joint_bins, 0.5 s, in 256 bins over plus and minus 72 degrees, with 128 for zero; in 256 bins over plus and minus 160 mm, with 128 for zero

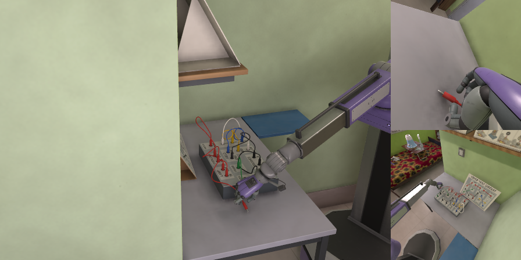R joints 1 75 244 -31 -45 18, 842 -78 823, -9 -33 -94, 99 -16 -4, 9, tips 18 28 104, 17 68 106, 6 36 86, -9 31 79, -18 32 71. Torso joints 714. Base. Camera 1866 964 1928, -53 -71 -47, -80 60 0

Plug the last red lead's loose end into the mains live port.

128 125 132 127 131 129 23 128 128 128 128 128 128 128 128 128 128 128 128 128 128 128 128 128 128 128
